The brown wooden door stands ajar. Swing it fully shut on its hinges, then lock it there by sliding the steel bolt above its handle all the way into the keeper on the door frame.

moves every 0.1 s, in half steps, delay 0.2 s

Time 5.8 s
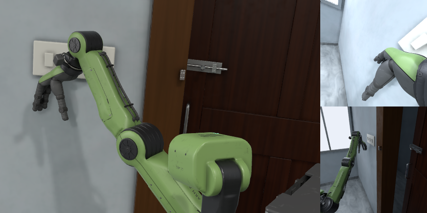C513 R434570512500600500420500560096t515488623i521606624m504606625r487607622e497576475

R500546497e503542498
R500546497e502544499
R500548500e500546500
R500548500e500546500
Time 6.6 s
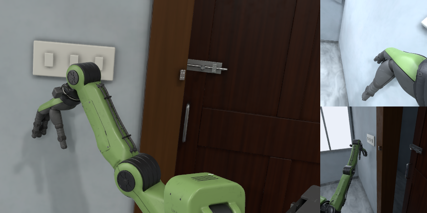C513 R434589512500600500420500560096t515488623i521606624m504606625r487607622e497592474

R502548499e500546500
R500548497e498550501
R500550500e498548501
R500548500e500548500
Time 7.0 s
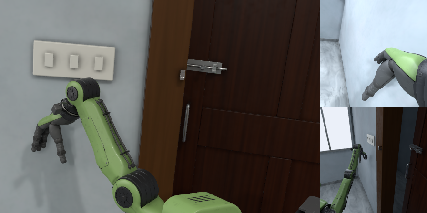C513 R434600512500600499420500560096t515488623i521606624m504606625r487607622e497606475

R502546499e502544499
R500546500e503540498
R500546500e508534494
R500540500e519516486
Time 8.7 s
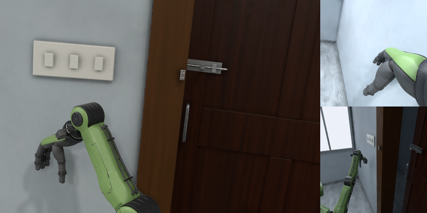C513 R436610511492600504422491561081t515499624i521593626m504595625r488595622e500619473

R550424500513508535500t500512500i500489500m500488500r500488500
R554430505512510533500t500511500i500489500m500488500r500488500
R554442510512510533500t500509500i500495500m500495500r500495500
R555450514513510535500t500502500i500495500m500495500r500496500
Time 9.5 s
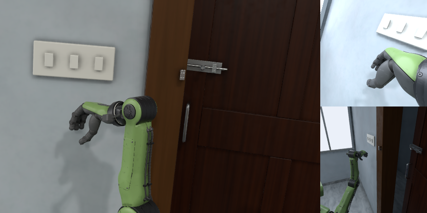C513 R455580513449582525445446564037t515520625i521572626m504572625r488573622e501626482

R575476514509514533500
R580478513509514533500
R584482510508516534500
R586488511505516534500
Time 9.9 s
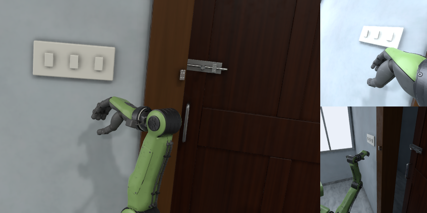C513 R471573517432563538469429563034t515523624i521571625m504571625r488572622e503633491

R591492512505516534500
R594494513505518534500
R597498513502518533500
R597500513502518533500
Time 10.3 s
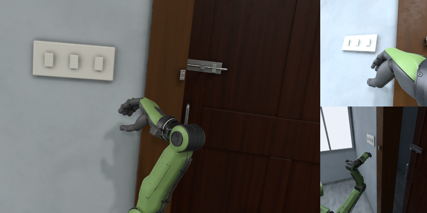C513 R489570519424543549495421562034t515523624i521572625m504571625r488572622e509637499

R598504515499518533500
R597508520499518533500
R595510524497518532500
R593514531494518532500
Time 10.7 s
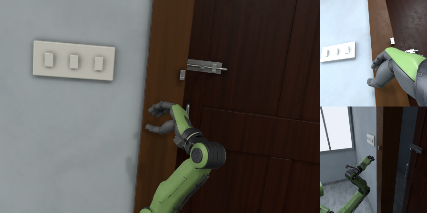C513 R506569522423526558518422560034t515523624i521572625m504571625r488572622e515640505

R589516539491518532500
R584516547488518531500
R573520558485516531500
R564520567484514532500
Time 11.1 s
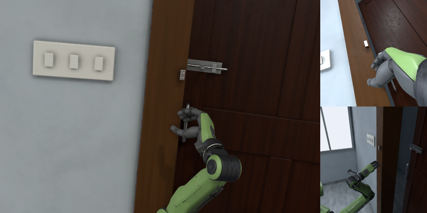C513 R525571528427511567543432559034t515523624i521572625m504571625r488572622e527645513

R554524580482512533500
R543526588482512533500
R526528593483508530500
R514526589486506528500
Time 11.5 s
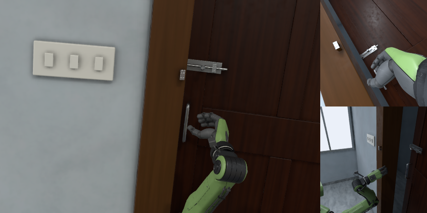C513 R540575544433502574565454560034t515523624i521572625m504571625r488572622e543655520

R507522577488504524500
R503516558493502518500
R501508532497502510500
hold
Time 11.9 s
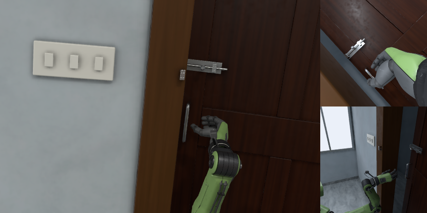C513 R543580561436497577574472561034t515523624i521572625m504571625r488572622e549662522

R500502500498500501500
R499500498
R500500500500500500500
hold
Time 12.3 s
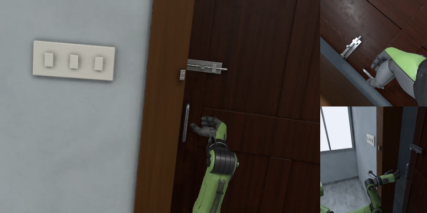C513 R543580564436495577575475561034t515523624i521572625m504571625r488572622e550663522

R500500503
R499504518498500504500
R497508540496500511500
R496516562493500518500
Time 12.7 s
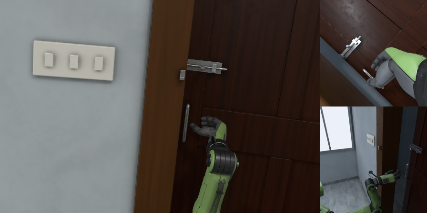C513 R543581565436495577576476561034t515523624i521572625m504571625r488572622e550663522

R496520575494500522500
R493524585493498525500
R489522583495496526500
R483514567495494524500
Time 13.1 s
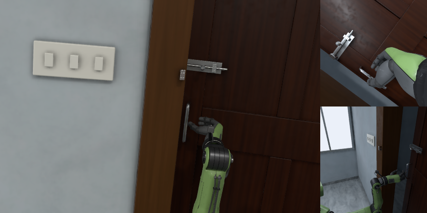C513 R542584580437490577578490562034t515523624i521572625m504571625r488572622e552667523

R476504548499492518500
R471496534502492509500
R473494527502494503500
R481494521502496499500
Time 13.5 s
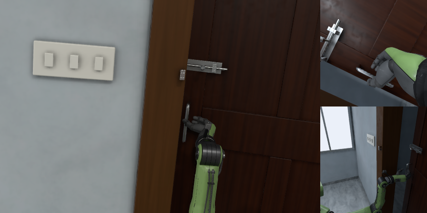C513 R537585591435483574575501566034t515523624i521572625m504571625r488572622e549667523

R485494516502496499500
R492498509
hold
R500500500
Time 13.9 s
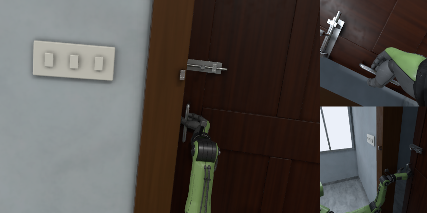C513 R534584595433482572573500568034t515523624i521572625m504571625r488572622e547665522

hold
Rt500504500i500496500m500496500r500495500
R500498500t500505500i500495500m500495500
R500498503t500505500i500495500m500495500r500495500
R498498504t500505500i500495500m500495500r500495500
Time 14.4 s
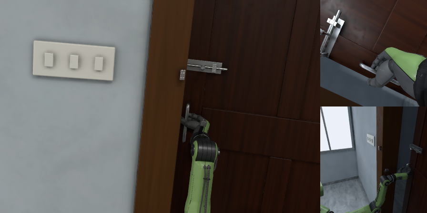C513 R534584595433482572573500568028t515526624i521568625m504568625r488568622e547665522

R498500504t500504500i500495500m500495500r500495500
R498500504t500504500i500494500m500495500r500495500
R498498504t500504500i500494500m500495500r500495500
R498498504t500505500i500494500m500495500r500495500
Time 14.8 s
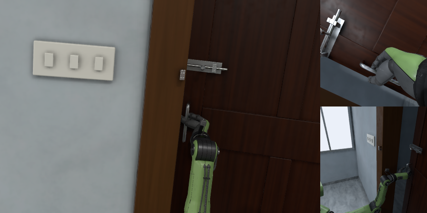C513 R534584595433482572573500568018t515530624i521563626m504562625r488563622e546665522

R498498504500500500500t500505500i500494500m500495500r500494500
Rt500505500i500494500m500494500r500494500
Rt500505500i500494500m500494500r500494500
R498500491t500505500i500497500m500495500
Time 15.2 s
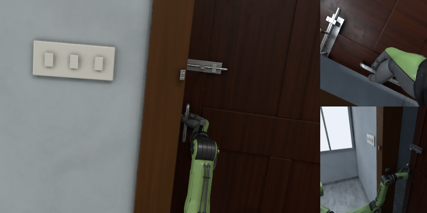C513 R534584597433482572573500568004t515537625i521555626m504555626r488555622e546664522

R499500481t500505500i500498499r500497500
R496498468t500505498i499491497m500499499r500495500
R495500456503500500500t501513494i499487495m500497497
R494500445t502521490i499484494m500496497
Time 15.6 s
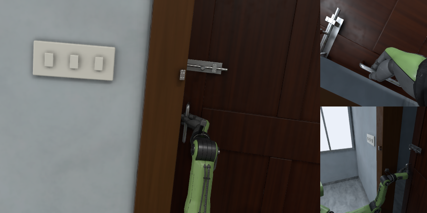C513 R534584594433482572573500568000t515539625i521555627m504550625r487550622e546665522

R496500434503500500500t503522490m500496498
R497500425501500502500t502521491
R499500418502500503500t502519492
R501498417504500502500
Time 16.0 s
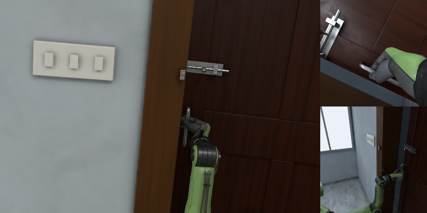C513 R533584583433481572573500568000t516541623i523552626m504547623r488547622e547667523

R503498416504500502500
R504498418504498502500
R507498418504498502500
R508498420506498501500
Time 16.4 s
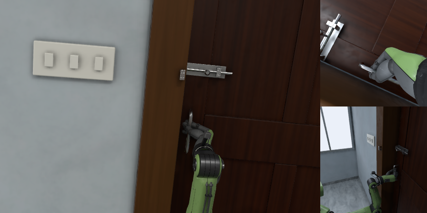C513 R534584564434477571573501568000t516541623i523551626m504547623r488547622e547669523

R509500424507498502500
R509500431507498502500
R508500440507498500500
R507500452506500498500
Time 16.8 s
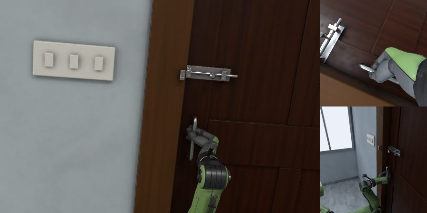C513 R536584550434473570573500569000t516542623i523551626m504547623r488547622e546668523

R505498464506500498500
R504498472
R502500479504500499500
R501500482
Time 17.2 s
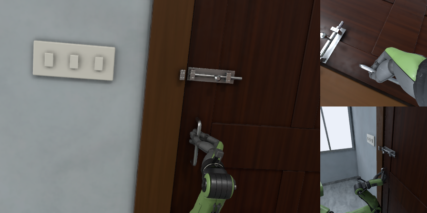C513 R538584541433471569572497569000t516542623i523551626m504547623r488547622e546666522

R501500484
R501498484502500499500
R501498482504500499500t502518493i496485494
hold
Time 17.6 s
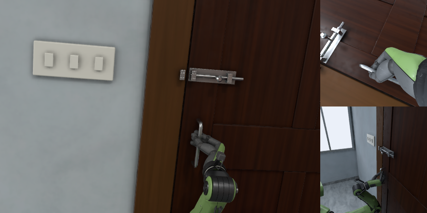C513 R538584538433470568572496569000t517543623i524553626m504547623r488547622e545665522

Rt502516494
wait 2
R504498485t501508497i500491497m500499500
R505500484t500500499i501500500m500499500
Rt500498500i500501500m500501500r500502500
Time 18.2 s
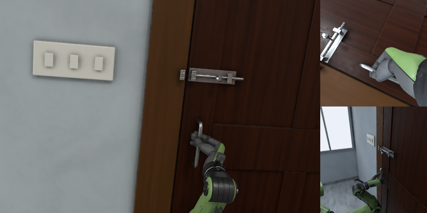C513 R538584538433470568572495569000t516544623i520556627m504547623r488547622e545665522

R508500487t500497500i499500500m500503500r500503500
R507498490t500496500i499502500m500505500r500505500
R507500490t499491500i499508499m500510501r500509500
R510504487503502500500t499482501i500512496m500516501r500518501
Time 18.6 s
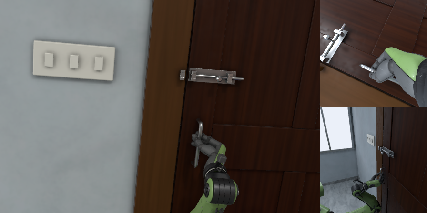C513 R539584536433469568572495569000t516541623i520560628m504549623r488549622e545665522

R514506482506506501500t499484501i501514495m500522500r500520500
R521510477510508503500i501507498m501519499r500513499
R526510471514512502500m500508500
R529506466519514499500i501498501m500499501
